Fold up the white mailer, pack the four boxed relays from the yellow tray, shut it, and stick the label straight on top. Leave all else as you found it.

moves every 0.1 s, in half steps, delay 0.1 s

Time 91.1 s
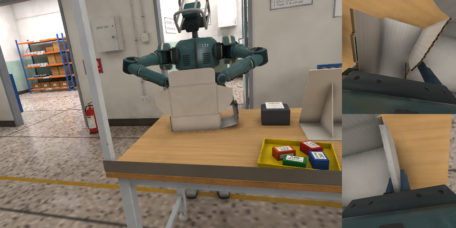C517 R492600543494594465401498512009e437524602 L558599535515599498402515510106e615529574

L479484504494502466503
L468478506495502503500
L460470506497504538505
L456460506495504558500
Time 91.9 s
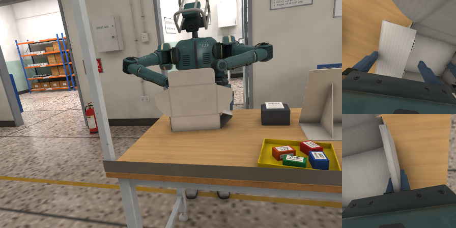C517 R491600543494594465401498512009e437524602 L550584536487598486401488509110e622524575

L453478503482494570494
L451490501484492570500
L455504499487492565500
L470520498493496544500
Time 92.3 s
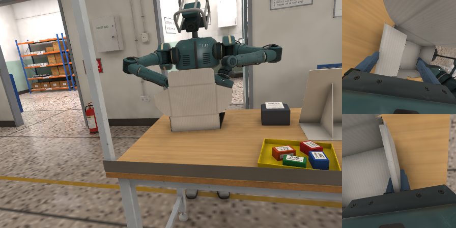C517 R491600543494594465401498512009e437524602 L544574536450582470414450508103e637528583

hold
hold
L497542493502502509500
hold
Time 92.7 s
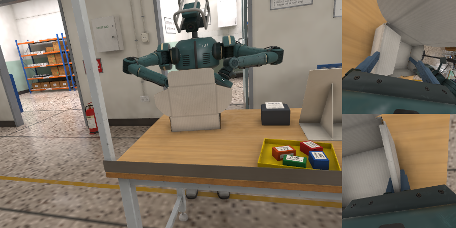C517 R491600543494594465401498512009e437524602 L541572537442574468420441508101e641531586

hold
L505524493505502497505
L512508492508504489507
L518494493514510478500
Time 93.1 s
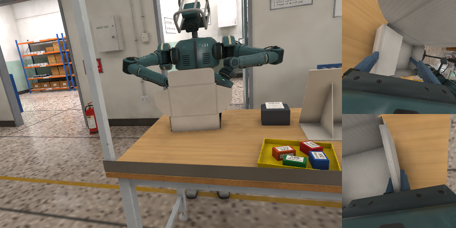C517 R491600543494594465401498512009e437524602 L542572537444577469418443508108e641531586

L527480495518514469500
L539472498522514462500
L551478498525514456500
L562484498527512454500
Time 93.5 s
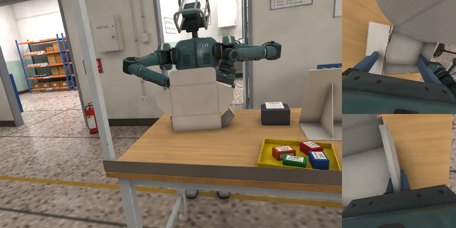C517 R493600542494593464401498511009e438524602 L548569536459590483409460508108e635524581

L564486498525508456500
L541490498516504473500
hold
L504502499500500498500
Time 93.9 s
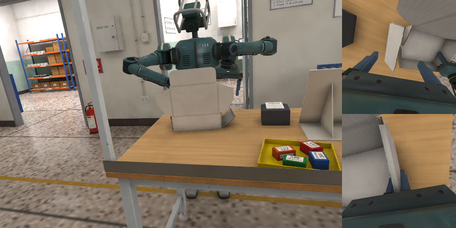C517 R493600542495593464401498511009e438524602 L559566536486599501402486510108e628517578

hold
hold
hold
L492544500499500494500
L486586499498500489500e474524489
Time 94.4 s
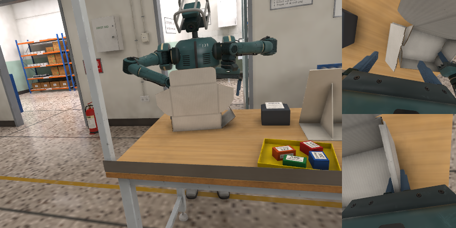C517 R493600542495593464401498511009e438524602 L559566536486599501401486510108e628517578

L484598501498500487500
L488584500498500487500
L487572502496500487500
L484556501494500489500
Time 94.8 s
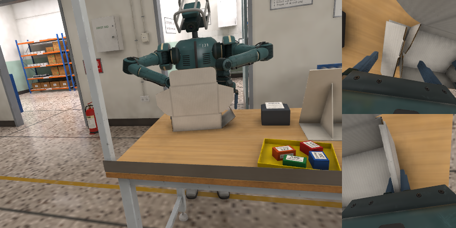C517 R493600542495593464401498511009e438524602 L556584536495600500401495510108e622523575

L473526501489500496500
L463494501482500509500
L459472502481498533500
L465462501483498554500
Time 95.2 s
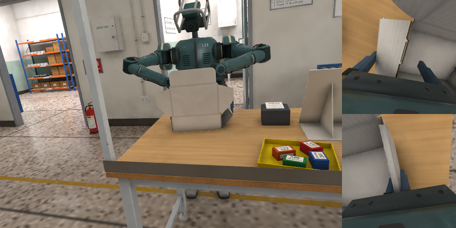C517 R492600542495593465401498511009e438524602 L550589536496599490401497510109e618525574

L471460500483494564500
L472460499479492563496
L470464498480488561500
L472470499485488556500
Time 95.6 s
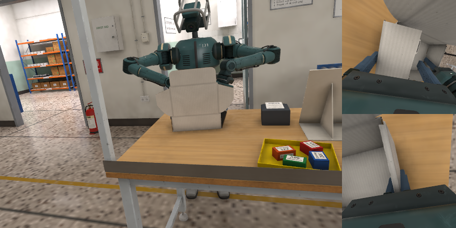C517 R492600542495593464401498511009e438524602 L544580536455586475411456509105e634529581

L482482500493492535500
L494494501497498514500
hold
hold
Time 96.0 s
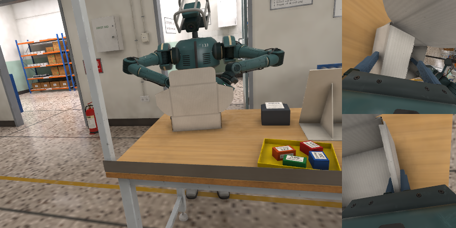C517 R492600542495593464401499511009e437524602 L542577536440573468421439508105e642534587

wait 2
L498506498499500494485
L500512498499498485471
L503516496498498477500
L502516498498500471466
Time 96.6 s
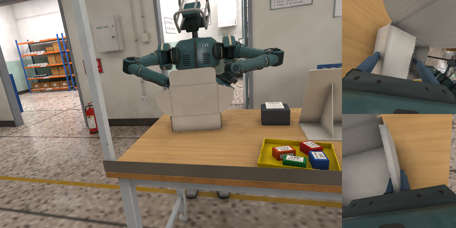C517 R492600542495593464401499511009e437524602 L542578535444576467418443508095e641533586

L502520500497502463500
L502524500497502455474e442470464
L502530500494500448500e426474461
L502536500495500444478e418482463
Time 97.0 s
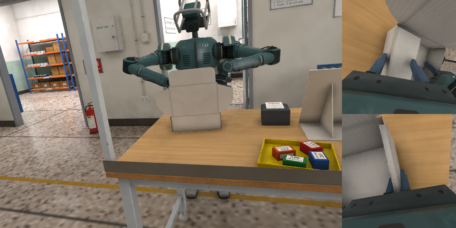C517 R492600542494593464401498512009e437524602 L544583535467588465406468509060e633529580

L506550501496500456500e432496474
L508566502500502471483e458514488
L514588501502502478500
L518606502506500479475
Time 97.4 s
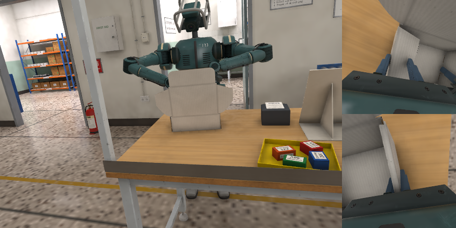C517 R492600543494594465401498512009e438524602 L545585535491591460401494509045e621525575

R499506494502500500500 L499506494502500500500
hold
L495508493500502498510
hold
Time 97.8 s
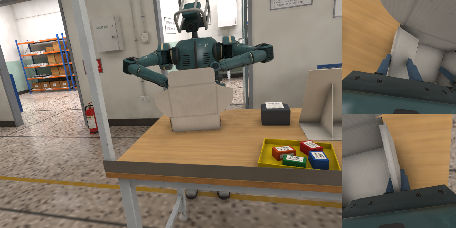C517 R491600541495594465401499512009e437524602 L545584534489591459401492509043e623525576

hold
R502506502 L502504498501500494493
hold
hold
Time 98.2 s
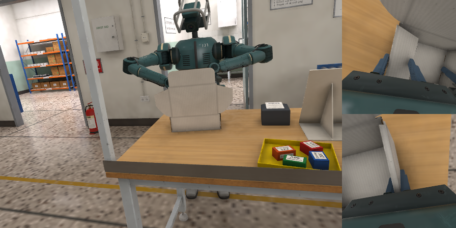C517 R491600542494594465401498512009e438524602 L545586534491591460401494509049e621525575

hold
R500508502498498500500 L496502499505502497510
R498510502496498501500 L496508497509504496507
L498520498505504493500
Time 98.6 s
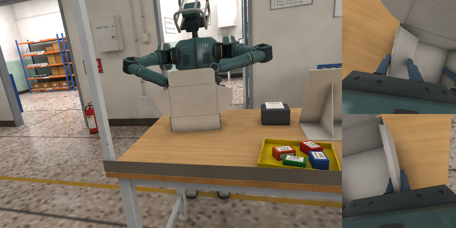C517 R491600542494594465401498512009e438524602 L545586534492591460401495509045e621525575

L502530498502502490493
R498510502 L506536499500502490500
L506536499500500492490
L508536500
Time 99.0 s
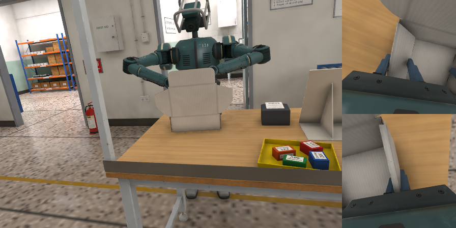C517 R491600542494594465401499512009e437524602 L545591534497593464401501512046e618527574

L508536500
L506532501
hold
hold
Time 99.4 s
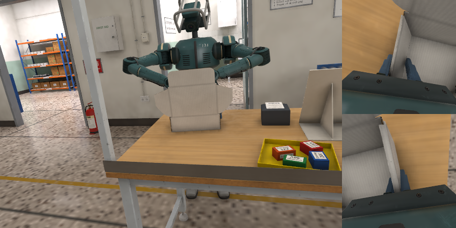C517 R491600542494594465401499512009e437524602 L546596534498593463401502512037e618529574

hold
L504504499
R500500500500500500500 L500500500500500500500
hold
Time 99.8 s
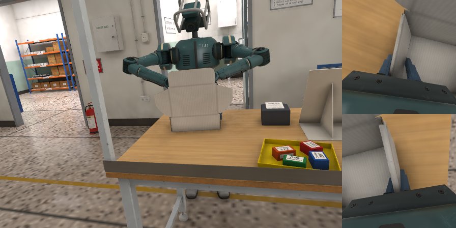C517 R491600542494594465401499512009e437524602 L546597534498593463401502512036e618529574

L500500498
hold
hold
R498502498498498502500 L500498498500500502500
R496504497496498501500 L502496498499500504500
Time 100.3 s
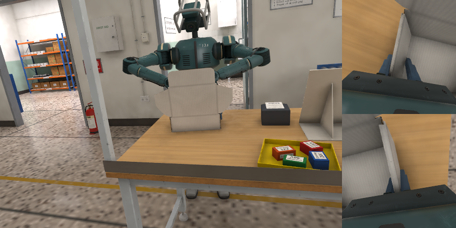C517 R491600542494594465401499512009e437524602 L546596534497593464401502512037e618529575

R494506499496498501500 L502496498
R494506499
hold
hold
L504510501499498496494
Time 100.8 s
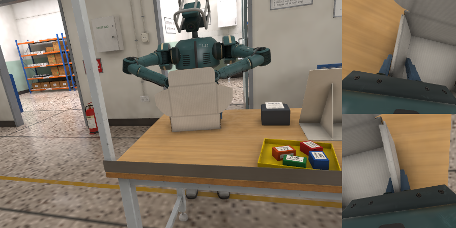C517 R492600542495593464401499512009e437524602 L546596534495593463401500512036e619529575

L505518503498498491484
L507520504
L510514502501500496474
L513508498501500496500
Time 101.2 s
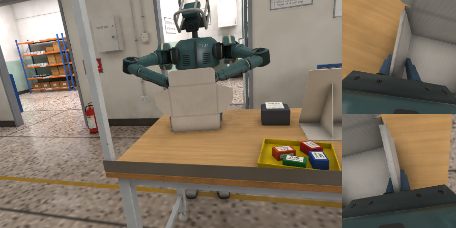C517 R492600542495593465401499511009e437524602 L547598534499593462401503511037e618530575

L513506498501498496463
L515506497499498496500
L511508498499500496500
L504506499
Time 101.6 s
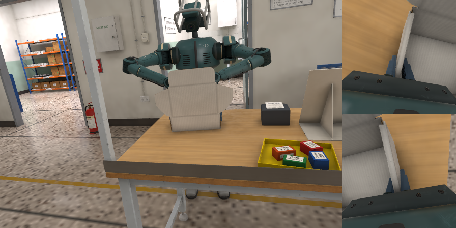C517 R491600542495593464401499512009e437524603 L549598534499593462401503511012e619530575

L502508500
L502516500
L502524500
L502532500
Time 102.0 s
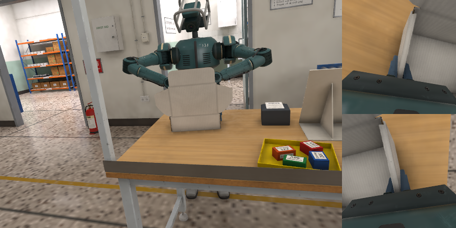C517 R491600542495593465401499512009e437524602 L549598534497593463401501512009e621530575

L502540500498498489510
L504542501497498485500
L506542499496498481509
L506534499494498480500
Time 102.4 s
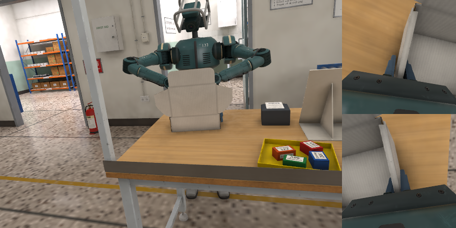C517 R491600542495594465401499512009e437524602 L550600534499593464401504512019e619531575

L504536499493498482500
L500536500
hold
hold
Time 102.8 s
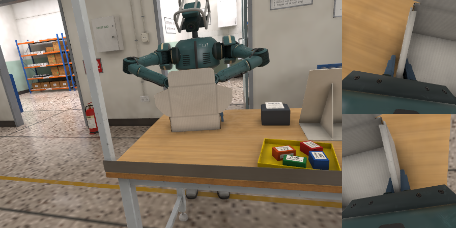C517 R491600542495594465401499512009e437524602 L550600534506593463401511512020e617530574

hold
hold
hold
hold
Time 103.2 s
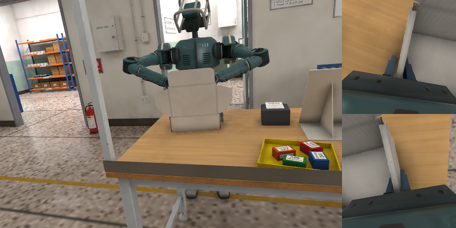C517 R491600542495594465401499512009e437524602 L550600534506593463401511512020e617530574

R497512495495498503500
R495518495495496505500
R493524495495494507500 L500538502495496493500
R491530494494494509510 L500540502495494493500
R489534494495494513500 L497542504
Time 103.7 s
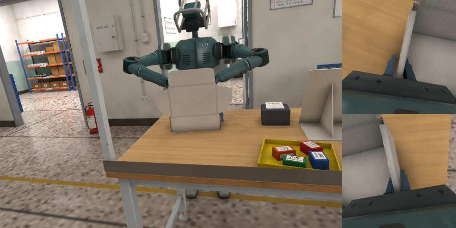C517 R491600542494594465401498511010e438524602 L550600534506593463401511512020e616530574

R489536496497496516505 L497544504495494493500
R491540496497498514500
R491542496497498514500
hold
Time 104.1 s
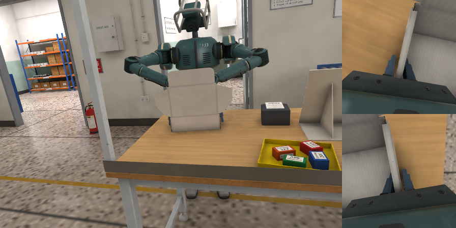C517 R490601542488593465401490509020e440523601 L550600534506593463401511511020e616530574

R495544497498500508500 L497544504
hold
hold
hold
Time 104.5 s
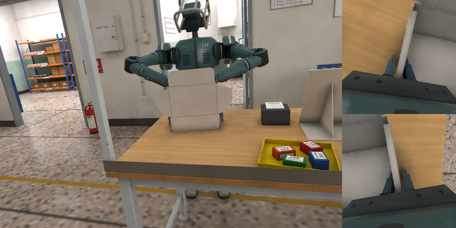C517 R490601542487593464401489508020e440523600 L550600534507593463401511511020e616531574

hold
hold
hold
R496530497498502500503 L497530504496496499503
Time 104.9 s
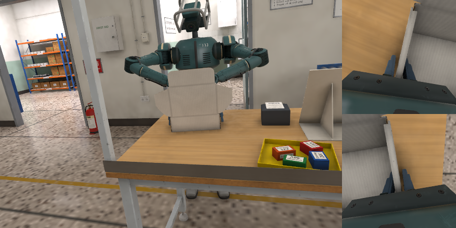C517 R490601542487593464401489508020e440523600 L550600534507593463401511511020e616531574

R497516495497502493504 L495516505497496505504
R499502496496502491500 L493502505496496507500
R497490495496502491500 L495490503496498509500
R497490495495502495500 L498490500
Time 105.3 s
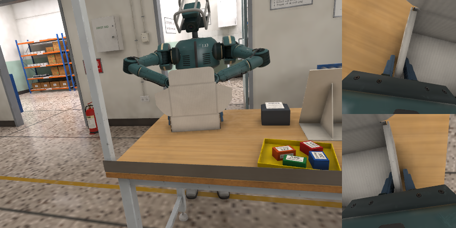C517 R490600542492593465400494508024e438523602 L549600535502593464401506509024e617531574

R500494498 L498494498495500503500
R500500500498500500500
hold
R500496500500500500509 L500496500500500500509
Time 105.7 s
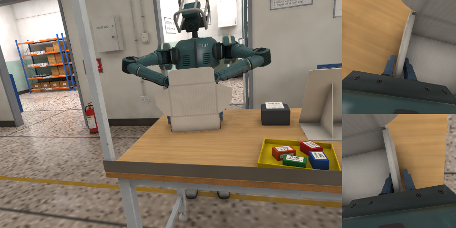C517 R490599541493593463400496509024e437523603 L549598534500593462400504509024e619530575

R502464502500500498500 L499464504500498502500
R501430504498500498512 L500428508499498504509
R500406508499500496500 L500404510501500504500
R501402515501498496500 L503398515502500502504
